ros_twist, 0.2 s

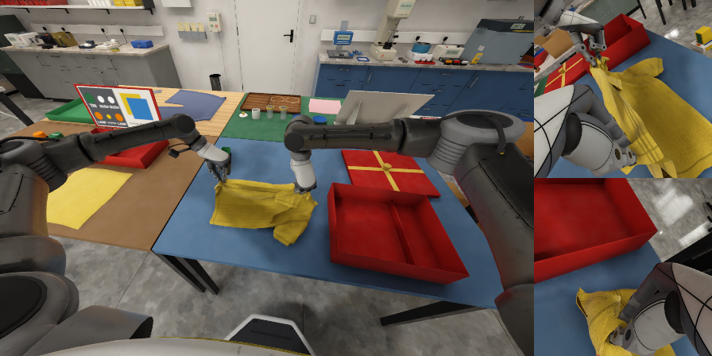R 585 -44 121, 30 16 -94, -83 -44 -34, 0, tips 17 40 135, 18 58 136, 7 49 67, -11 46 60. L 585 258 122, -5 -1 -100, -1 100 -1, 0, tips 17 -41 135, 18 -58 136, 7 -48 68, -11 -46 60. Base. Head 9 46. Camera 136 14 627, 69 10 -72, 15 -99 0

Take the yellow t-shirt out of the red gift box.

right_twist: {linear: {x: 0.098, y: -0.002, z: -0.088}, angular: {x: 0.10, y: -0.22, z: -0.08}}
right_gripper: {position: 0.000}
right_thumb: {thumb_x: 0.000, thumb_y: 0.000, thumb_z: 0.000}
right_index: {index_x: 0.000, index_y: 0.000, index_z: 0.000}
right_middle: {middle_x: 0.000, middle_y: 0.000, middle_z: 0.000}
right_ring: {ring_x: 0.000, ring_y: 0.000, ring_z: 0.000}
left_twist: {linear: {x: 0.098, y: 0.000, z: -0.090}, angular: {x: 0.00, y: -0.08, z: 0.00}}
left_gripper: {position: 0.000}
left_thumb: {thumb_x: 0.000, thumb_y: 0.000, thumb_z: 0.000}
left_index: {index_x: 0.000, index_y: 0.000, index_z: 0.000}
left_middle: {middle_x: 0.000, middle_y: 0.000, middle_z: 0.000}
left_ring: {ring_x: 0.000, ring_y: 0.000, ring_z: 0.000}
cmd_vel: {linear: {x: 0.000, y: 0.000}, angular: {z: 0.00}}
head: {pan: 0.00, tilt: 0.00}
